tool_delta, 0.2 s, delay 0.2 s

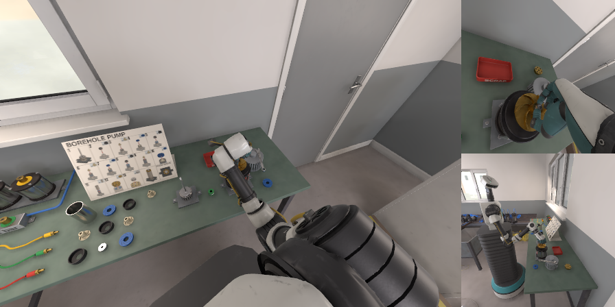R 38 546 487, 0 100 1, 26 0 97, 3, tips 18 34 107, 18 60 108, 7 43 74, -10 40 66, -21 39 60. Base. Head -35 45. Camera 716, 0 71 70, 100 -1 0

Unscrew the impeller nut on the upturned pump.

R498502500501500404498t502515491i504484489m500500497r500501498l500500498 B500500500
